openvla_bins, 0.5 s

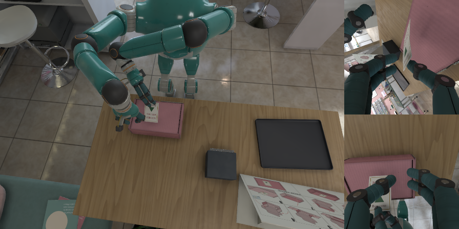R -159 22 760, 2 36 93, -99 -12 6, 18, tips 0 -18 145, 12 17 147, -12 17 146. L -89 -54 802, 52 82 26, -2 -29 96, 16, tips 0 17 146, 12 -16 146, -12 -16 147. Base. Camera 891, -5 -37 -93

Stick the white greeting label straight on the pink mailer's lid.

167 123 154 128 128 128 37 128 128 128 128 128 128 128 128 128 127 138 149 128 128 128 32 128 128 128 128 128 128 128 128 128 128 128 128
